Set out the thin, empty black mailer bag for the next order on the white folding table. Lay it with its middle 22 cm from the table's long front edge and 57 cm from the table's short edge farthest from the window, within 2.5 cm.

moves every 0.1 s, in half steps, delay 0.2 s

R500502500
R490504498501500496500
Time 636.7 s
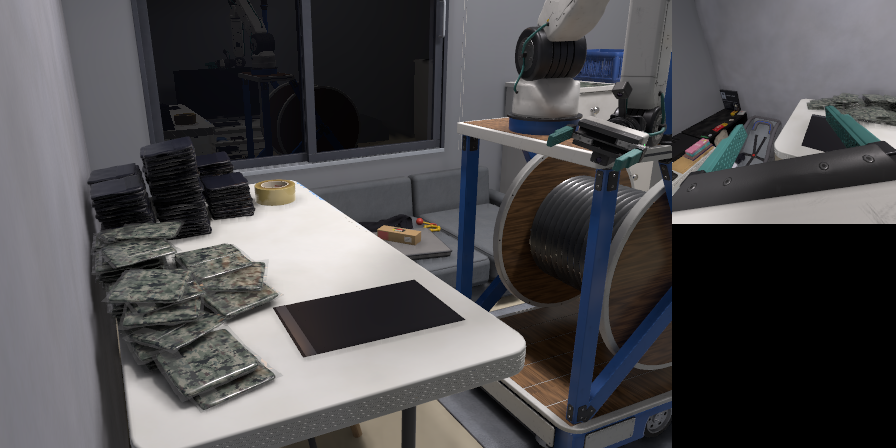C519 R602553488427507432432478570110

R476510496503502492500
R461516493506504489500
R445520490507506483500
R429526488510508479500
R417532485512508478500
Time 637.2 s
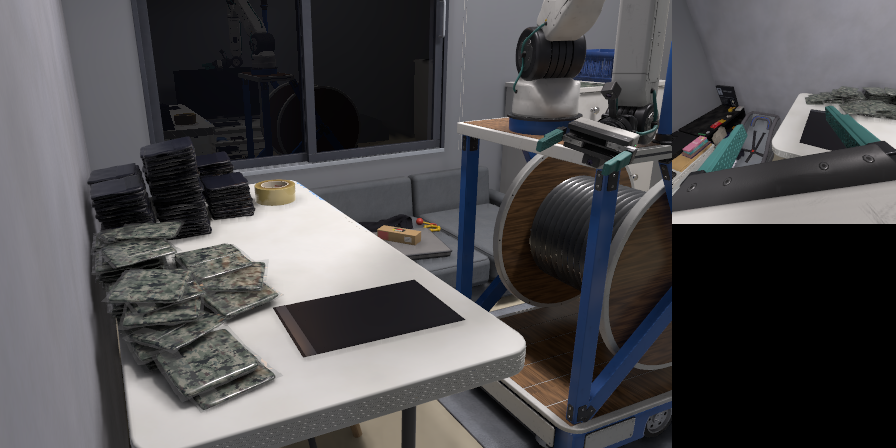C519 R594555486426516435433481572110

R409536484512508476500
R405538485510508475500
R407540486510508475500
R411540484512508478500
R411540484512508478500
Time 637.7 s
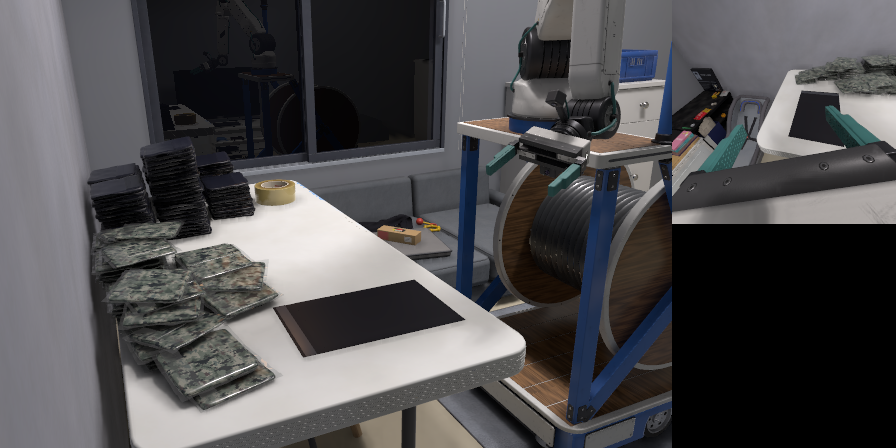C519 R569565481427539443435488575110

R411542484510508477500
R411544484510508479500
R413546485510508479500
R415548485510506479500
R417552485510506479500
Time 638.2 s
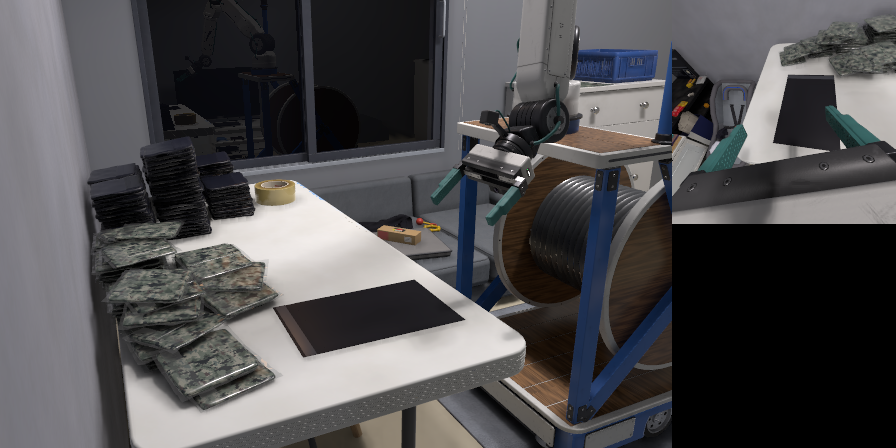C519 R544577477433558454439493579110

R419554486509508481500
R421558486507508481500
R425562487507506481500
R429566490509506481500
R437570489509506483500
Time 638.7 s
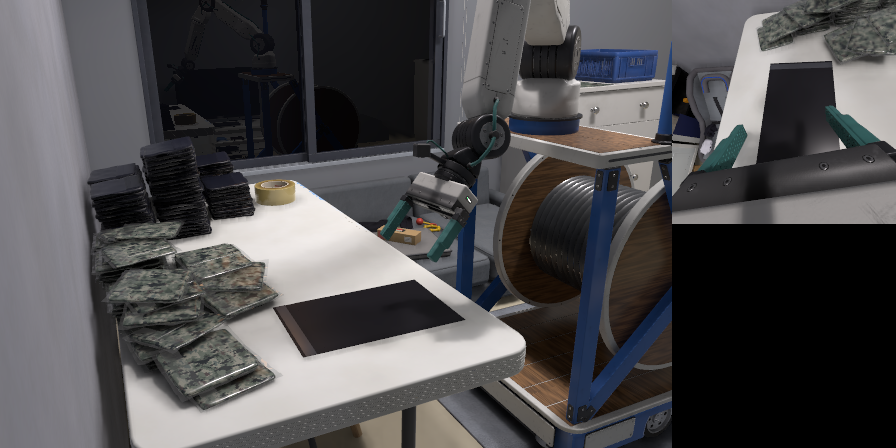C519 R520594473444575464444498583110

R443574490507506485500
R455570492504504487500
R468560494504502489500
R480546499503502494500
R490534498502502498500
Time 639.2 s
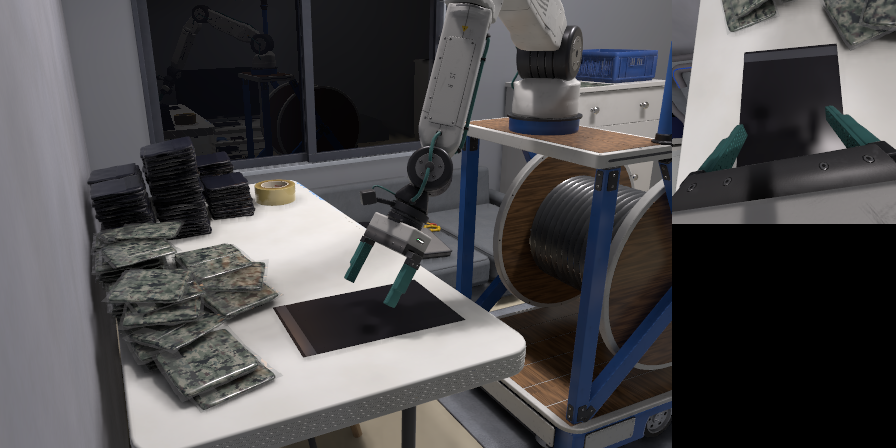C519 R507610470453583471447500585110

R496520499
hold
hold
hold
hold
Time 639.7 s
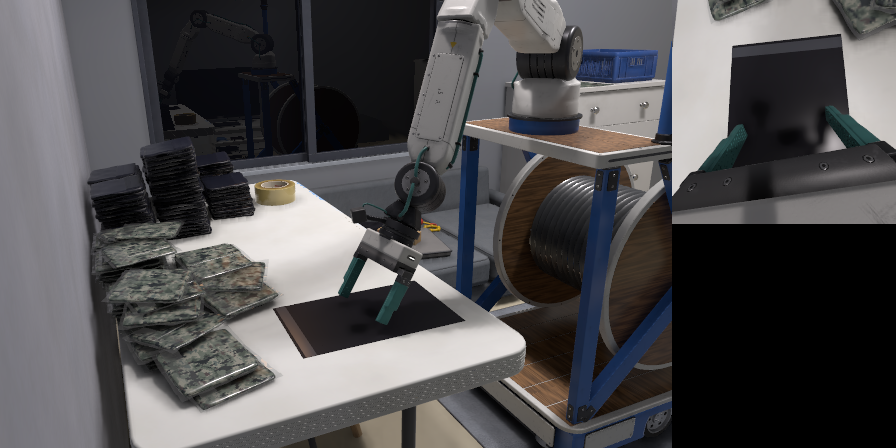C519 R506615470453584472448500585110

hold
R500504502
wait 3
R500506500
R500510500
R502512500
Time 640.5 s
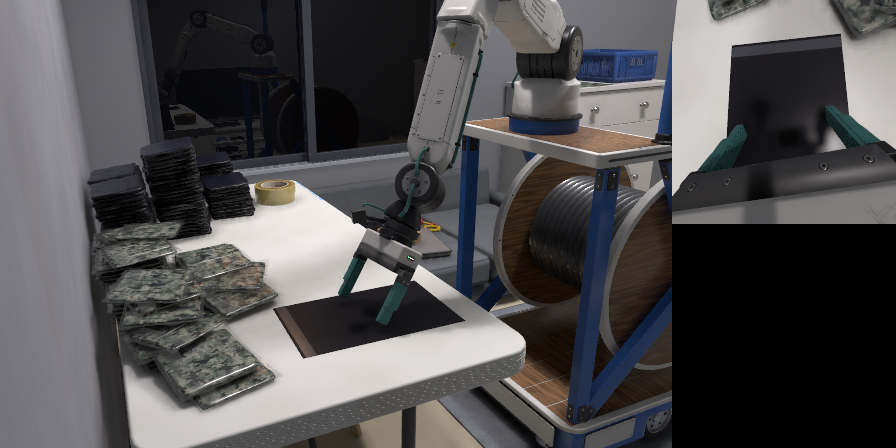C519 R506615470453584472448499585110

R502512500
R500514500
R500502500
hold
hold
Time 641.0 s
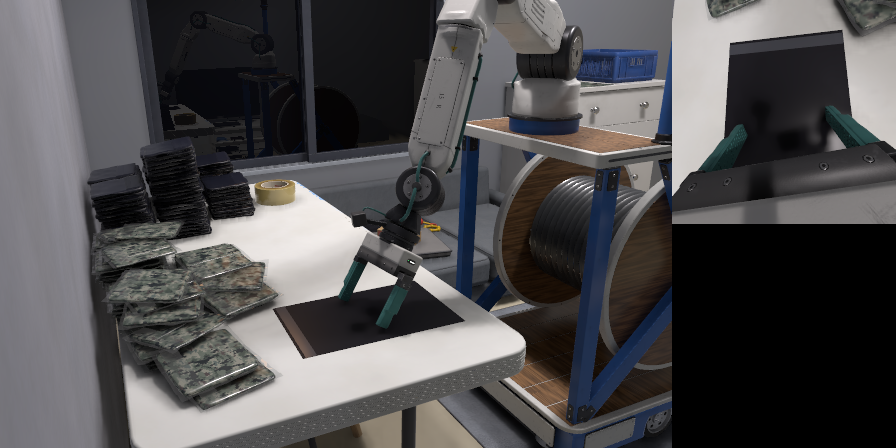C519 R506617470453584472448500585110

hold
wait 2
R502506511500504498500
R506508521500508498500
R512510535500512498500
R516510546501516496500
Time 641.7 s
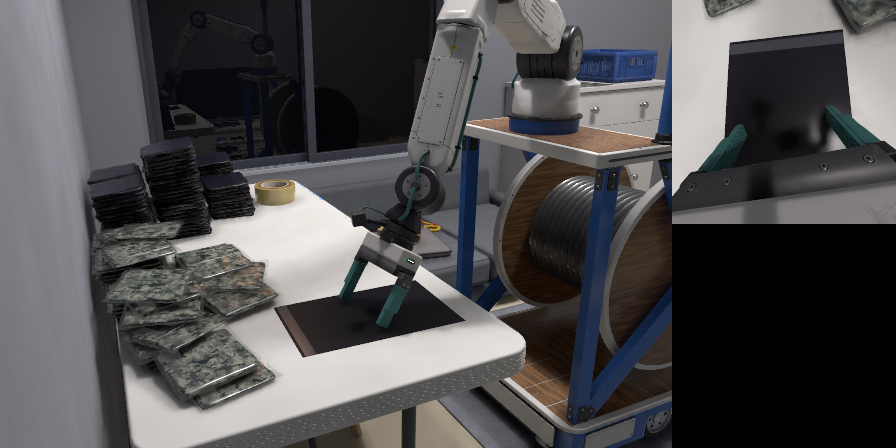C519 R507617473453584474451500587110

R516510560501522496500
R514510571501528496500
R512510583501530494500
R506510590501534494500
R498510591501534496500
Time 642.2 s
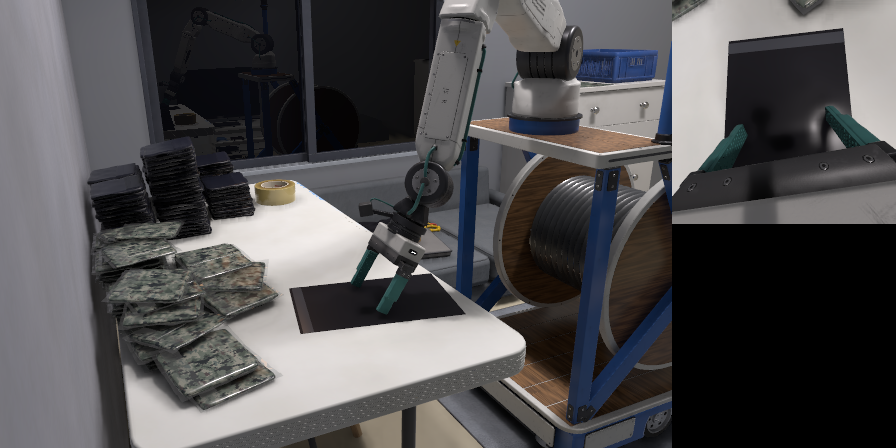C519 R510617491450586486473500596110

R492510590499534496500
R480510592499536496500
R472510592501536496500
R464510589500534498500
R457510586498532498500
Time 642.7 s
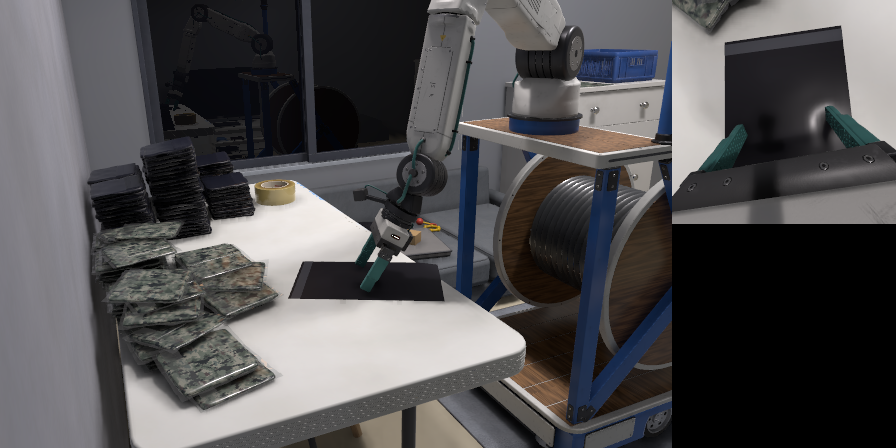C519 R505617515450587503505500600110

R451510581498532498500
R446510578500532500500
R441510573500528502500
R435510570500528502500
R431510567500528500500
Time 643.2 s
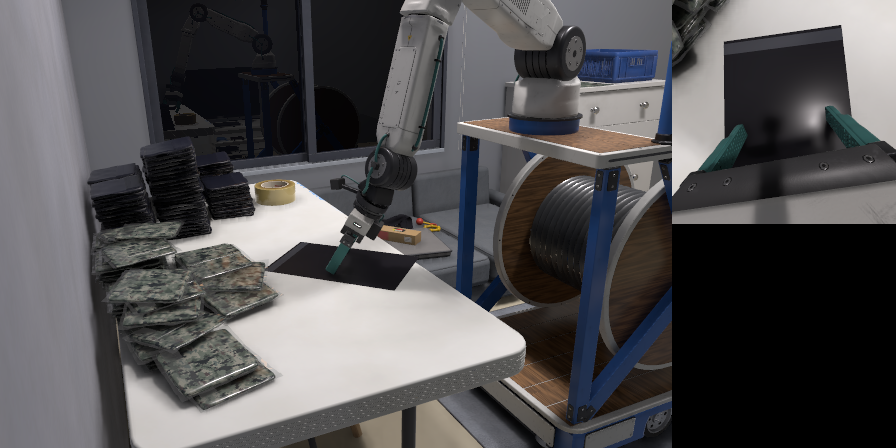C519 R491617536453587516533500595110

R432510563500524502500
R433510557500522502500
R438510550500520502500
R448510542500516502500
R458510531500512502500
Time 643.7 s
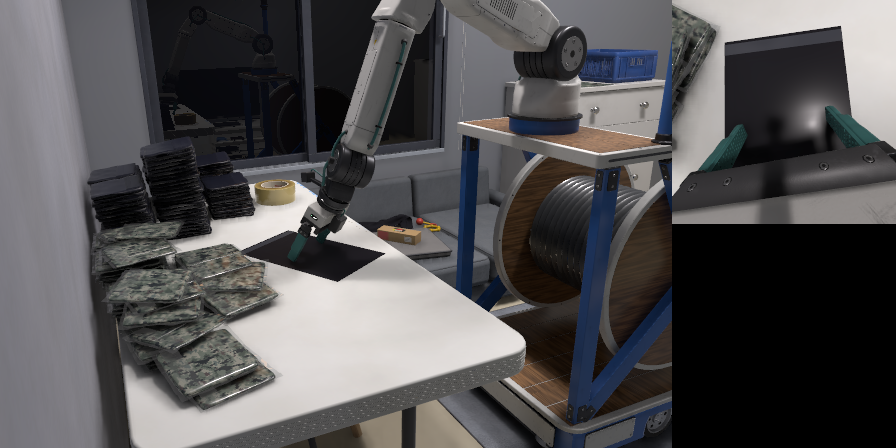C519 R473617551457586527552500585110

R468510523500510502500
R479510515
R488510508
hold
hold
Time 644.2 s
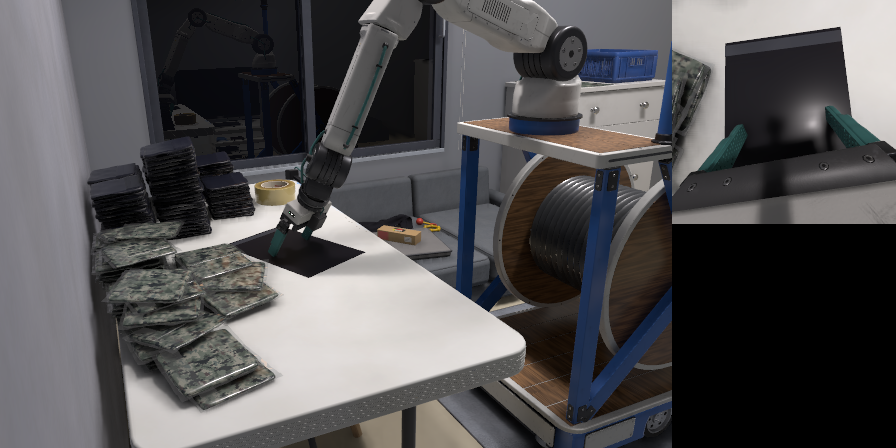C519 R467617555458586529557500582110

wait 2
R500494502
R502476502498502502500
R506450503497502504500
R511432504497500504500
R521418508497498504500
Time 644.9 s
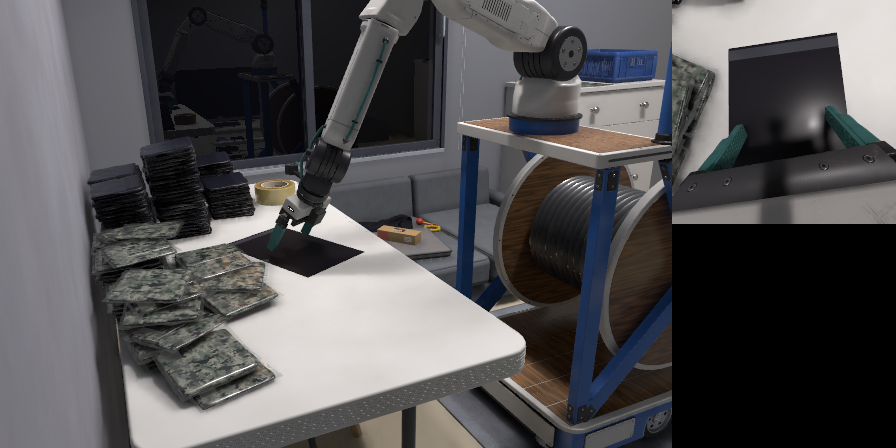C519 R468609556456585529557502582110

R532416512
R542424515500498502500
R546436518
R538454515500500498500
R529472511
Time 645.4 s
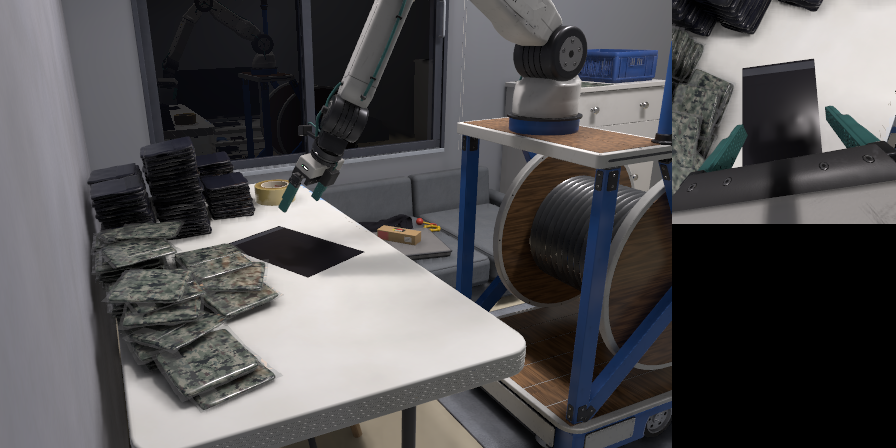C519 R477589559454585527556504583110

R517488507
hold
hold
hold
hold
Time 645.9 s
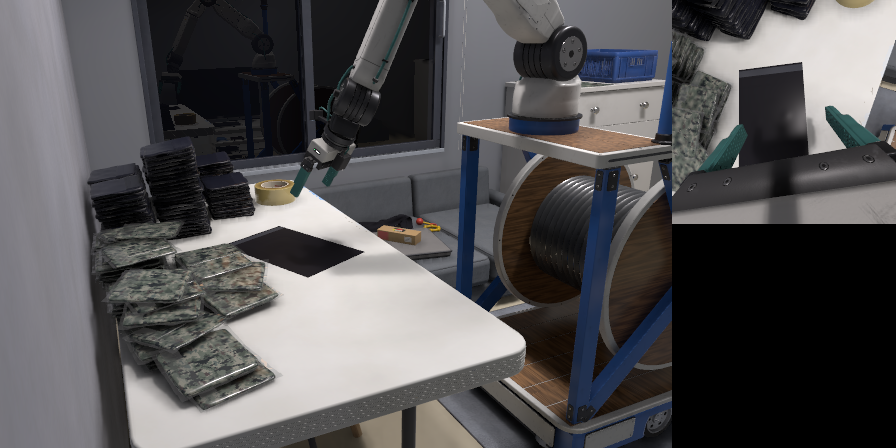C519 R481585560455585527556503583110

hold
hold
hold
hold
hold
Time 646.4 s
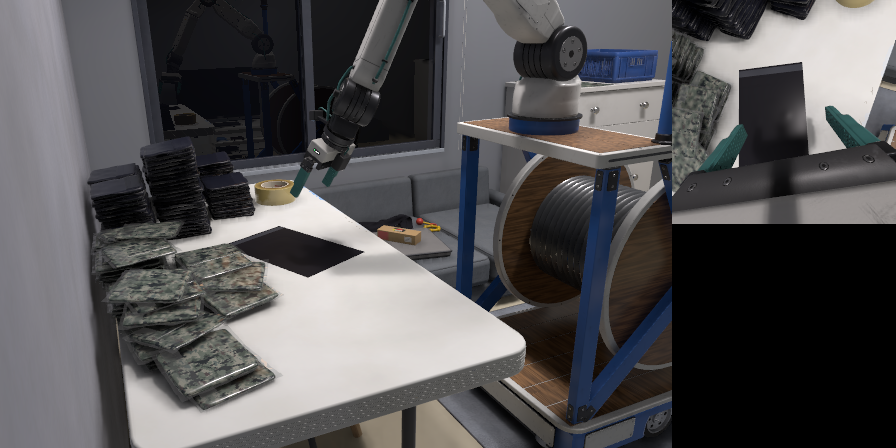C519 R481585560455585527556503583110

hold
hold
hold
hold
hold
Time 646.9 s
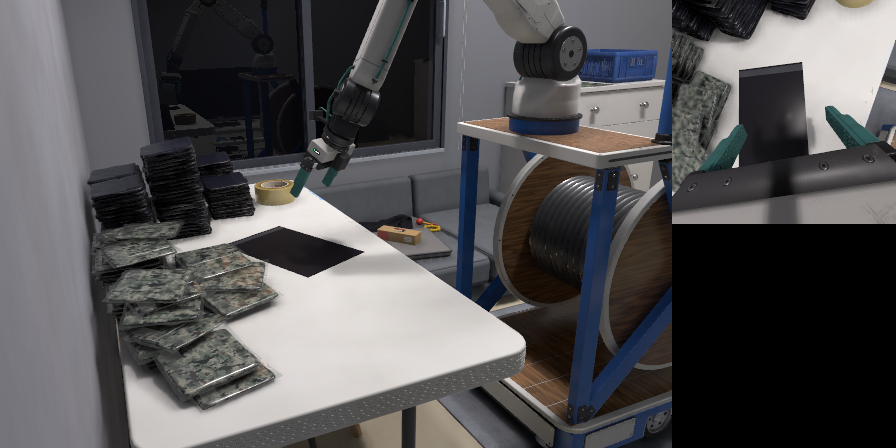C519 R481585560455585527556503583110

done
